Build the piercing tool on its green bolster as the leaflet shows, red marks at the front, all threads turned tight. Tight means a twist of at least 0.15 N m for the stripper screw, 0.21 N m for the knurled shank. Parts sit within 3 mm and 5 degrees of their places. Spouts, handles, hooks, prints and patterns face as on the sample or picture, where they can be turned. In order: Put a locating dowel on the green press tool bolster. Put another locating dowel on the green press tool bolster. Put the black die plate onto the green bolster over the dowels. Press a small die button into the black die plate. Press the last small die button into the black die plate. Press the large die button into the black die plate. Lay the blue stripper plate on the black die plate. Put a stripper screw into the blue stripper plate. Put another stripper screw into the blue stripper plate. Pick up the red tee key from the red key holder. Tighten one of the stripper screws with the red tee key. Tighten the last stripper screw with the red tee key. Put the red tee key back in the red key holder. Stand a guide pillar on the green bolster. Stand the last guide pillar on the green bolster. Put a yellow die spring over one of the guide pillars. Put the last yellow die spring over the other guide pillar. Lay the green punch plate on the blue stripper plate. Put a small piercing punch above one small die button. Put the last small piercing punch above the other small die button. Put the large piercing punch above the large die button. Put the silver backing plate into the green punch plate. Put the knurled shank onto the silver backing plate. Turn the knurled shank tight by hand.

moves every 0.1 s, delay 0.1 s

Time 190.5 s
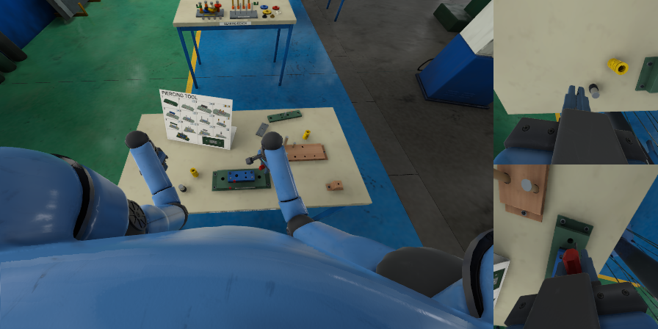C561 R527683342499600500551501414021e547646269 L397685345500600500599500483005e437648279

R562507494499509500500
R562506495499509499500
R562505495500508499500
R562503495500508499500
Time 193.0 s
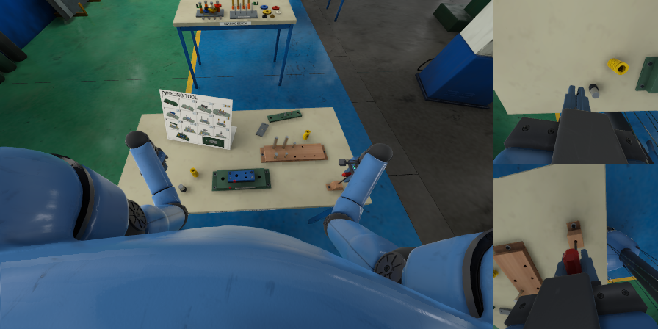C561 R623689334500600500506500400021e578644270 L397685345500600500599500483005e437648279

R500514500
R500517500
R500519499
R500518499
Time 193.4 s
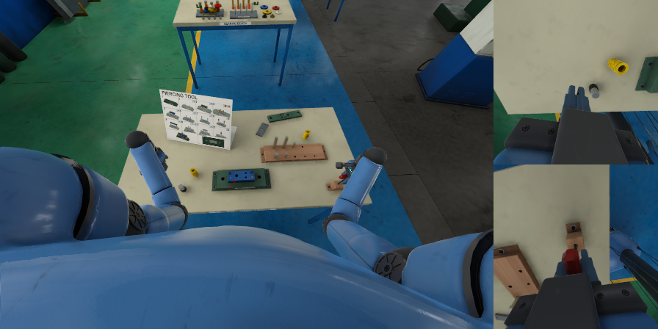C561 R623696334500600500506500400021e577644269 L397685345500600500599500483005e437648279

R500514500
R500509500
R500504500
hold
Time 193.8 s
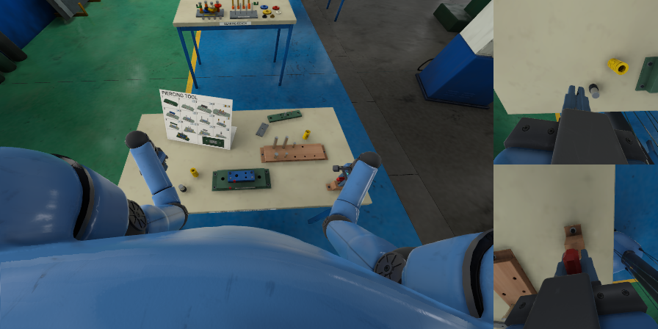C561 R623702334500600500506500400021e577644269 L397685345500600500599500483005e437648279

R500502500
hold
R500502500500500500513
hold
R500501500
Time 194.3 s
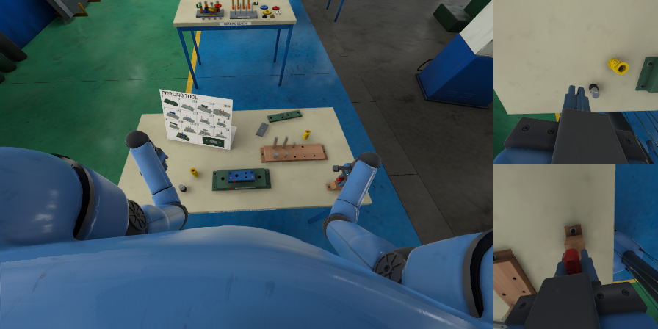C561 R623702334500600500506500400021e577644269 L397685345500600500599500483005e437648279

hold
R500499500
hold
hold
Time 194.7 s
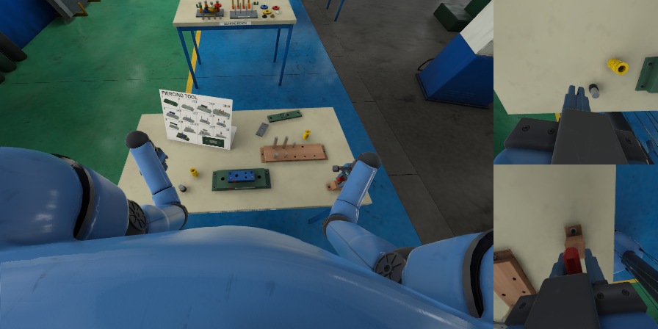C562 R623702334500600500506500400034e577644269 L397685345500600500599500483005e437648279

hold
R500495500
R500490500
R500482500
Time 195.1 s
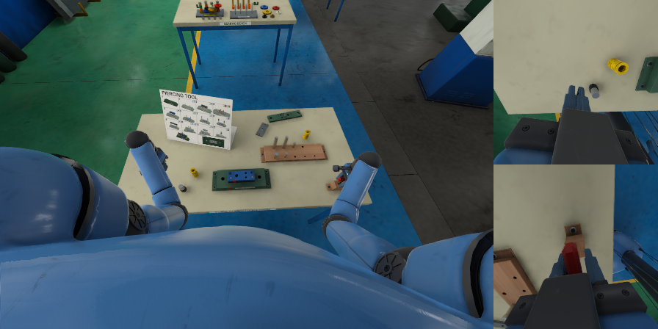C561 R623701334500600500506500400034e577644269 L397685345500600500599500483005e437648279

R500473500
R500462500
R500456500
R500465500
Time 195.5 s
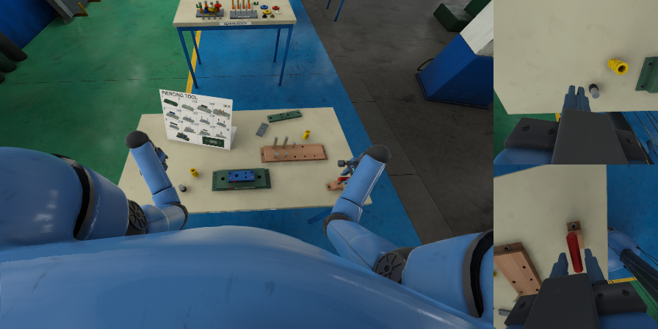C561 R623687334500600500506500400034e577644269 L397685345500600500599500483005e437648279

R500478499
R500489499
hold
hold
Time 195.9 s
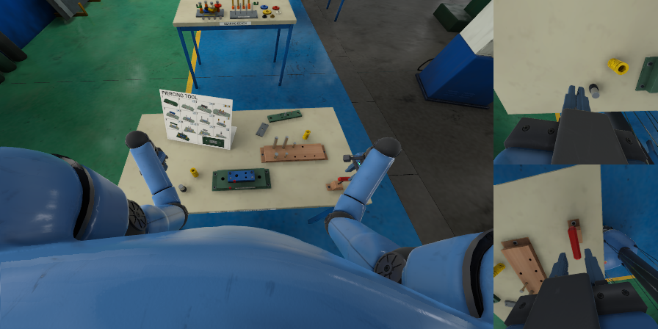C561 R623678334500600500506500400034e579643271 L397685345500600500599500483005e437648279

hold
B500499503
B500496512
B501493525
B502490538
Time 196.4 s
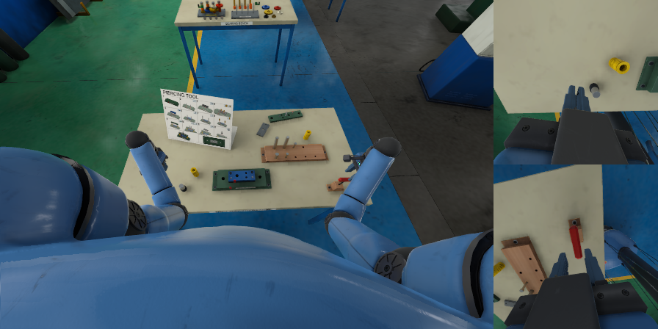C562 R623679334500600500506500400034e579643271 L397685345500600500599500483005e437648279

B502487549
B502484558
B503482565
B503481571
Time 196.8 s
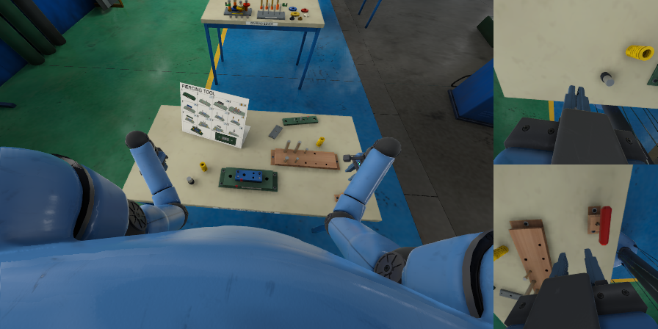C562 R623679334500600500506500400034e579643271 L397685345500600500599500483005e437648279

B503480574
B503480574
B503481571
B503482568
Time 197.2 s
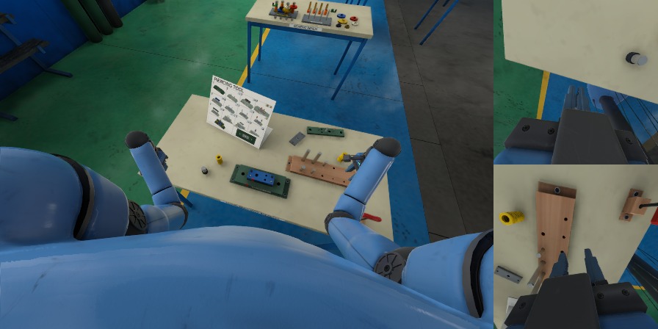C561 R623679334500600500506500400034e579643271 L397685345500600500599500483005e437648279

B503484561
B502486552
B501489542
B501492530
